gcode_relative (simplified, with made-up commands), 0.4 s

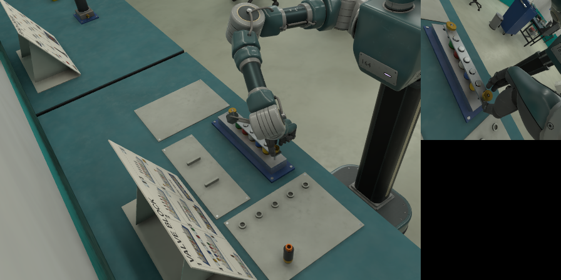R 453 -19 897, -1 2 -100, -84 -55 0, 32, tips 15 23 124, 24 70 125, 6 71 126, -10 40 65, -22 39 59. Base. Camera 957 577 1733, -31 -63 -71, -84 54 -11

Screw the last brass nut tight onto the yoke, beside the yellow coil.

G91 G1 X-0.1 Y-0.7 Z-0.5 A0.0 B-0.4 C47.9 S32.0
